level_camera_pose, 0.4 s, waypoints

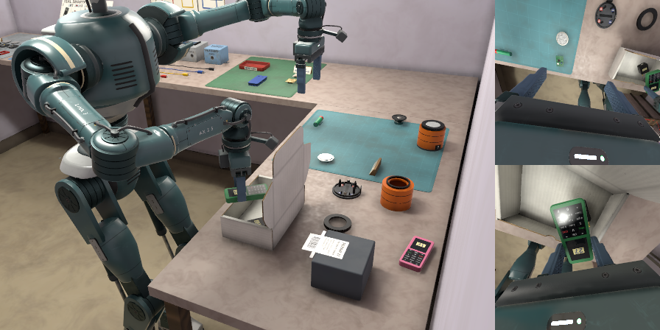R -48 621 965, 0 100 -1, 16 -1 -99, 49. L 155 450 1254, 0 100 0, -46 0 -89, 110. Base. Camera 738, -2 49 87, 100 5 0
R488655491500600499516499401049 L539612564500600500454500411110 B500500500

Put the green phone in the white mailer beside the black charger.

R501657506500600499464499407038
